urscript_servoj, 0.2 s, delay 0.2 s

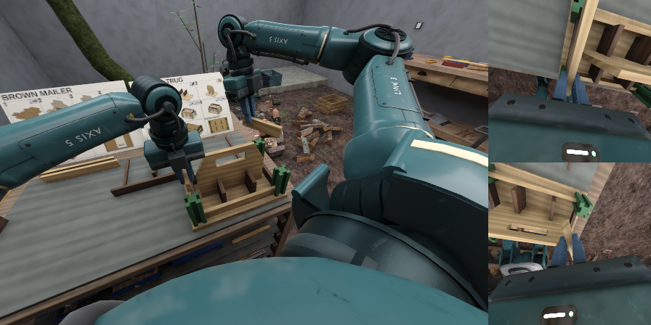R joints 125 61 -115 92 -70 109 19, 415 -380 251, -23 -6 -97, 17 -99 2, 11. L joints 94 -8 -85 79 -90 94 68, 397 -137 175, 6 -2 -100, -34 -94 0, 11. Torso joints 416. Base. Head -43 43. Camera 90 -57 490, 54 -49 -68, -68 -74 0
servoj([2.1816, 1.0621, -2.0144, 1.6061, -1.2246, 1.8961, 0.3381]) # right
rq_move(230) # right
servoj([1.6432, -0.1411, -1.4843, 1.3804, -1.5688, 1.6367, 1.1783]) # left
rq_move(230) # left
set_torso([0.416])
set_base([0.000, 0.000, 0.0000])
set_head([-0.7421, 0.7501])

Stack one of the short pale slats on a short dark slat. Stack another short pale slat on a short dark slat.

servoj([2.1429, 1.2620, -2.0596, 1.6987, -1.2667, 1.8151, 0.6842]) # right
rq_move(255) # right
servoj([1.6433, -0.1401, -1.4845, 1.3801, -1.5689, 1.6369, 1.1769]) # left
rq_move(255) # left
set_base([0.000, 0.000, 0.0001])
